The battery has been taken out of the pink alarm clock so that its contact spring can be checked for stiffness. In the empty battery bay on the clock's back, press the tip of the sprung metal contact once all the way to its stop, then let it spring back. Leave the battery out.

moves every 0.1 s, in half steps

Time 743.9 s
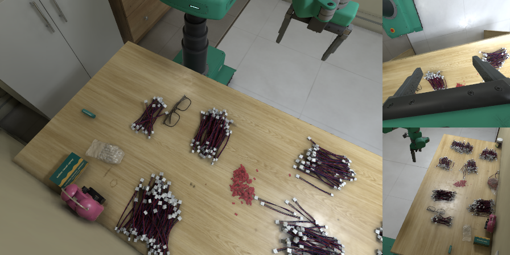C565 R572602354500600500587500450110e547520406

R500498500500500500492
R486500492498500501500
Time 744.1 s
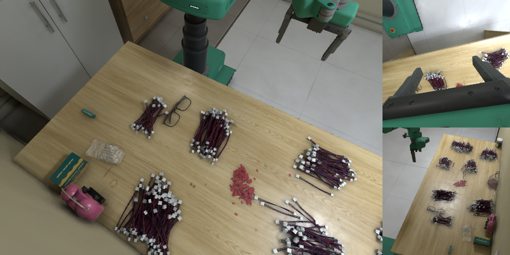C565 R572602354500600500587500450110e547520406

R465504481494500502484
R437510469491502505500
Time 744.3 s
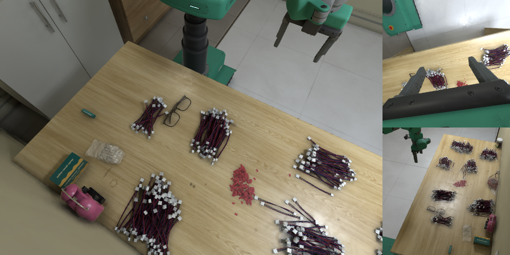C565 R567603351499600497587500450094e545520406

R415516458490502508491
R402520452488502509500
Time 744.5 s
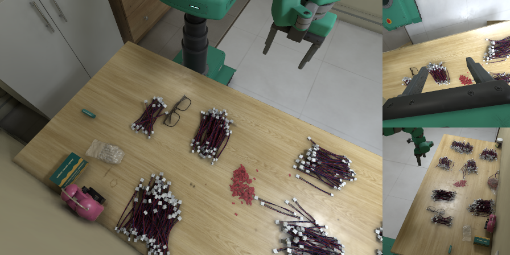C565 R560605348497600495586500449085e541521405

R398520447486502509492
R399518449486502509500
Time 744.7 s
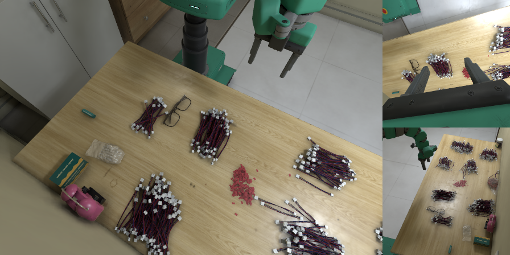C565 R547608341493599490586501449077e537521403

R398520447486502509492
R398520447484502508500
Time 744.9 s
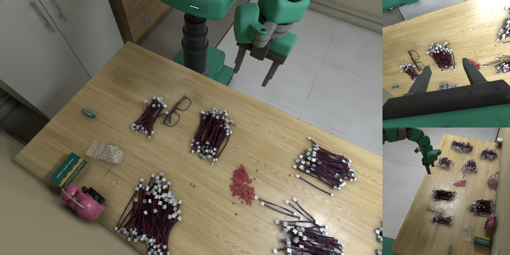C565 R539609336491599486586501448069e532523400

R399522449486502509492
R399520449486502509500
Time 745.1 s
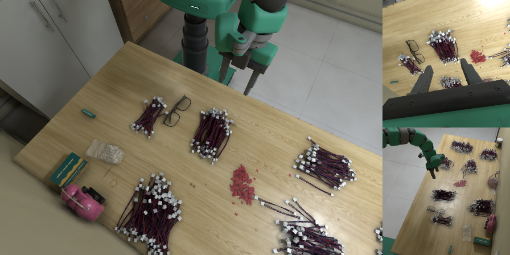C565 R528612331488598481585501448061e527524398

R401522448486502509492
R401520448484502508500
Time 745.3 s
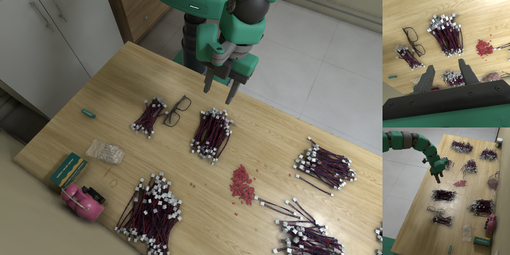C565 R515615324484596476585501447053e521527395

R400518446484502508491
R400518446485502510500
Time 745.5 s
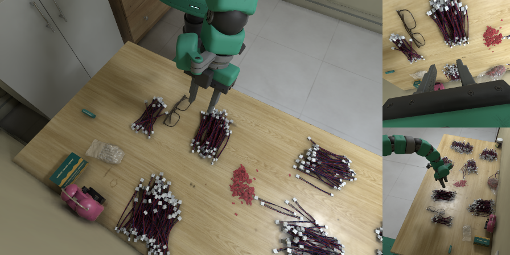C565 R504617318481594472584501446044e516529392

R402520445485502510492
R400524446485502510500
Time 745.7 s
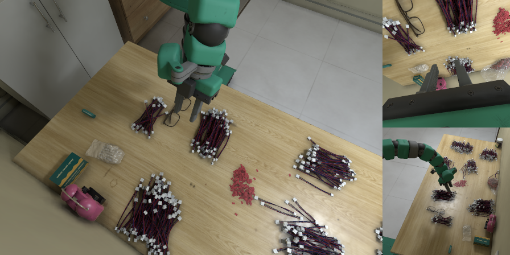C565 R494620312478592468584501445036e511533389

R400524446484502508492
R402524445486502508500
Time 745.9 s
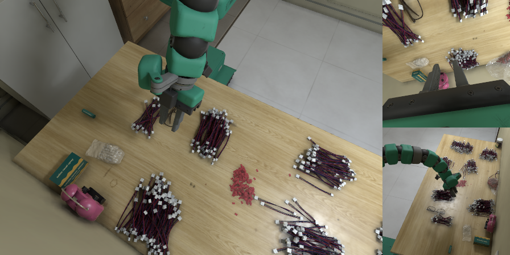C565 R484623306475590464583501445028e505537386

R402522445485502510492
R405526442485502510500
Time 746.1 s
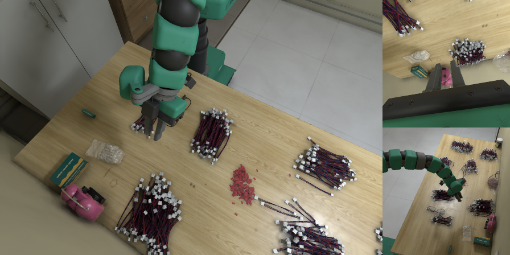C565 R473626300472587460583502444020e498542383

R407526441484502508500
R407528441484502508500
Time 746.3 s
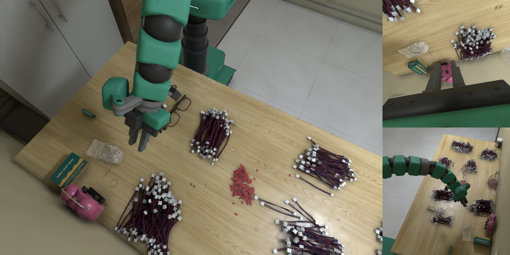C565 R463629294469585457582501443020e492547379

R409532441484502508500
R415530440484502508500
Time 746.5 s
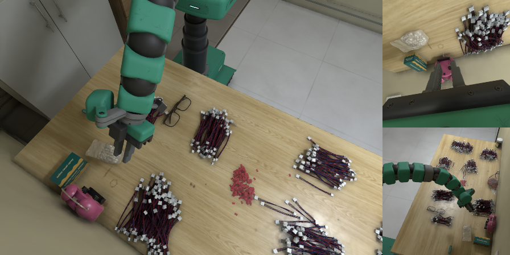C565 R454632288466582453582501443020e486554375

R425534445486502508500
R443526453486502508500
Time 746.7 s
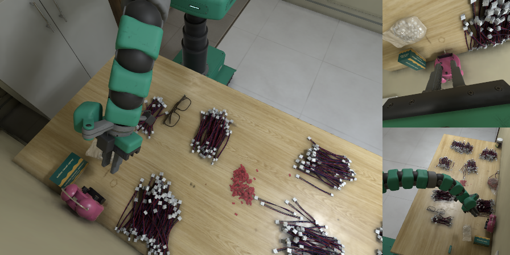C565 R446636282464579451581501442020e480562372

R460522464488500507500
R478512476
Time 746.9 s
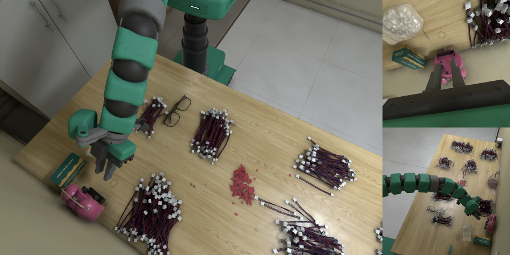C565 R443638279463577448581500442020e478568370

hold
hold
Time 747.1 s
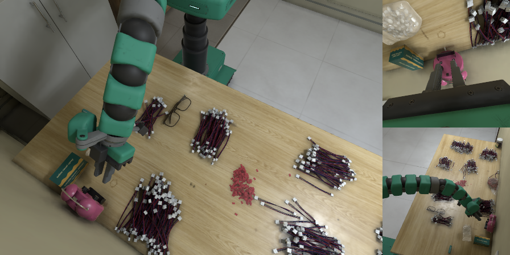C565 R442640278462576448582500442020e477571370

hold
R500496500
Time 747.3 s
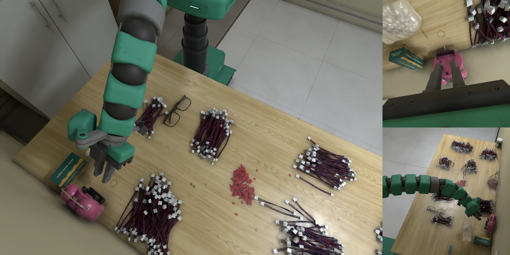C565 R442639278462576447582500442020e477570370

hold
hold
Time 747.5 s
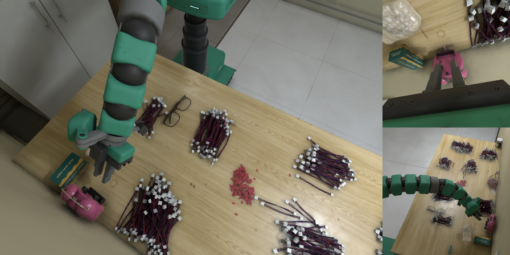C565 R442639278462576447582500442020e477570370

R503494501
hold
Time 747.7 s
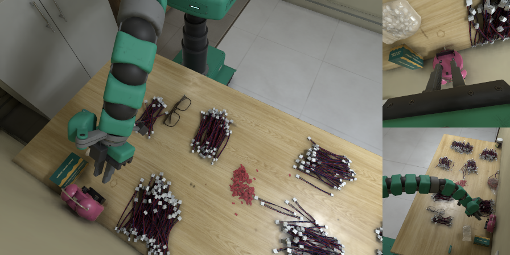C565 R442639278462576447582500442020e477570370

hold
hold
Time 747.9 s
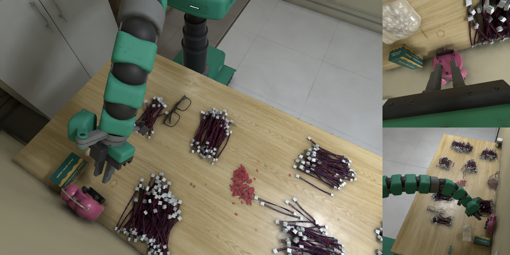C565 R443639278462576447582500442020e477570370

R493506494498502501500
R487516488497502503500
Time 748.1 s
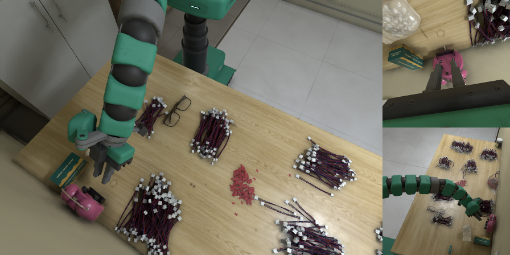C565 R442640277462575447581500441020e477571369

R481528479495500504500
R480530476493500505500
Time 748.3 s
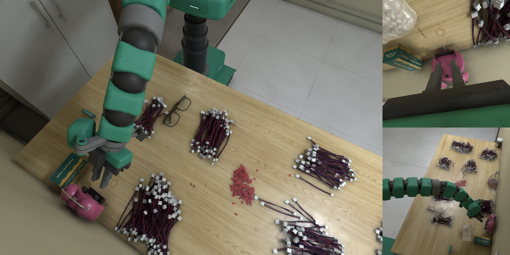C565 R440643275460574445581500442020e476575368

R477538474493500505500
R481530473
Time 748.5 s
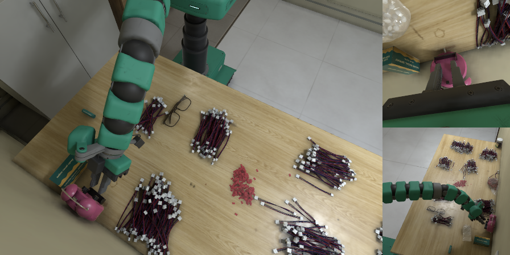C565 R437647272459572444581500441020e475582367

R483522479
R487516483496500501500
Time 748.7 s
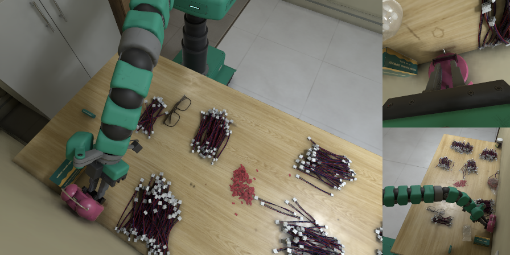C565 R436649270459572444581500442020e473589365

R493510492
R498506494
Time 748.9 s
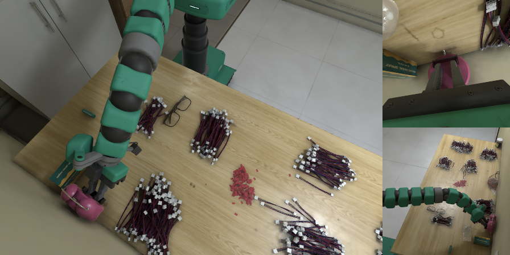C565 R435651269459572444581500441020e473593365

R497502499
R497500499
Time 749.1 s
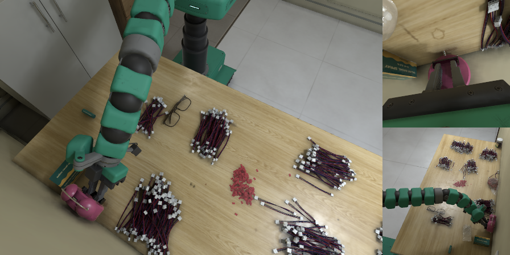C565 R435651268459572443581500441020e473594365

R499500498
hold
